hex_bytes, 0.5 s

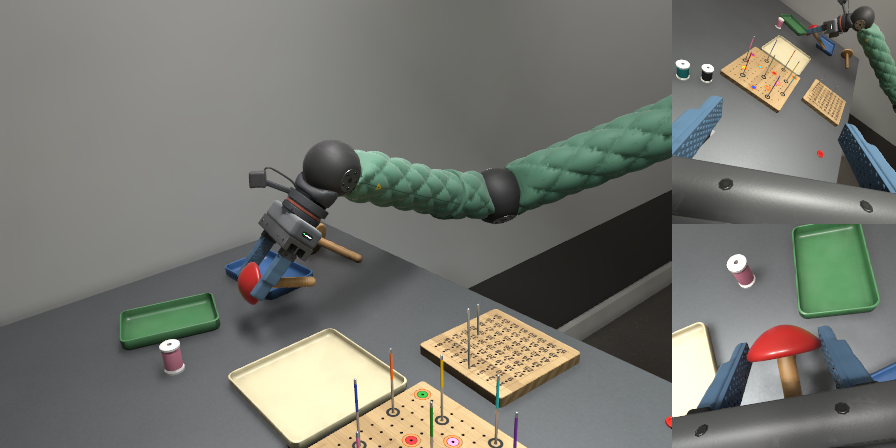R -160 418 818, -63 71 -29, -42 0 91, 63. L 333 248 286, -70 39 60, 55 -24 80, 110. Camera 496, -3 38 93, 100 8 0

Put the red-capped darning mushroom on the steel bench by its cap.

6287A88BC80080080084A800801800800800800000
